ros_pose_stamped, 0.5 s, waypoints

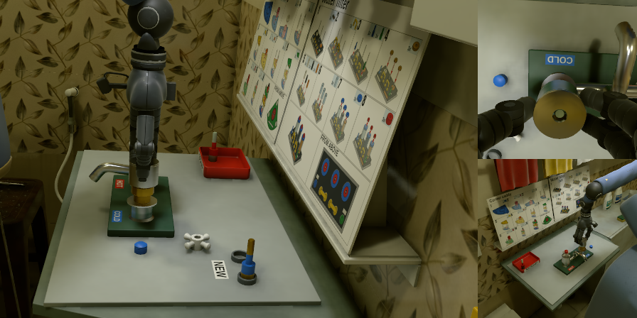R 546 -89 135, -1 0 -100, -28 96 0, 44, tips 0 -33 176, 15 33 178, -15 34 178. Camera 816 -1072 510, -9 94 -33, 99 13 10
pose: {position: {x: 0.5465, y: -0.0890, z: 0.1347}, orientation: {x: 0.140, y: -0.990, z: 0.000, w: 0.003}}
gripper: {position: 0.0443}
thumb: {thumb_x: 0.0000, thumb_y: -0.0332, thumb_z: 0.1761}
index: {index_x: 0.0152, index_y: 0.0329, index_z: 0.1775}
middle: {middle_x: -0.0152, middle_y: 0.0345, middle_z: 0.1778}

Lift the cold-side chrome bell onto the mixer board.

pose: {position: {x: 0.5414, y: -0.1117, z: 0.1846}, orientation: {x: 0.139, y: -0.990, z: 0.000, w: 0.004}}
gripper: {position: 0.0296}
thumb: {thumb_x: 0.0000, thumb_y: -0.0194, thumb_z: 0.1724}
index: {index_x: 0.0152, index_y: 0.0228, index_z: 0.1753}
middle: {middle_x: -0.0152, middle_y: 0.0222, middle_z: 0.1748}
